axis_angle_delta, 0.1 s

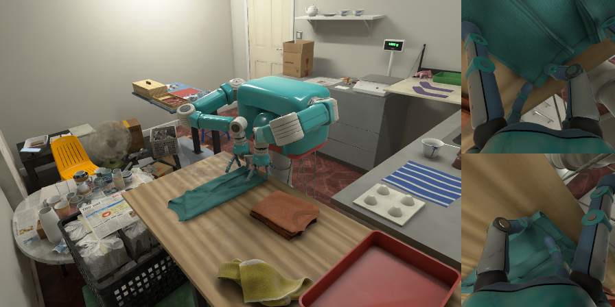R 237 -36 27, 0 5 -100, 0 100 5, 30, tips 0 -22 123, 91 0 113, 0 22 123, -96 0 108. L 239 96 28, 0 -6 -100, 1 -100 6, 29, tips 0 21 123, 90 0 114, 0 -21 123, -90 0 114. Base. Camera 1027 943 760, -53 -71 -46, -78 62 -7

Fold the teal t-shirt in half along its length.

right position: -0.2 0.2 -0.6; rotation: -0.92 -0.38 -0.10 0.4; gripper: 3.1; thumb: 0.0 0.0 0.0; index: 0.4 0.0 -0.3; middle: 0.0 0.0 0.0; ring: 0.0 0.0 0.0
left position: 0.0 -0.1 -0.7; rotation: 0.98 -0.18 -0.01 0.8; gripper: 3.0; thumb: 0.0 0.0 0.0; index: 0.5 0.0 -0.4; middle: 0.0 0.0 0.0; ring: -0.4 0.0 -0.4
base: 0.0 0.0 0.0
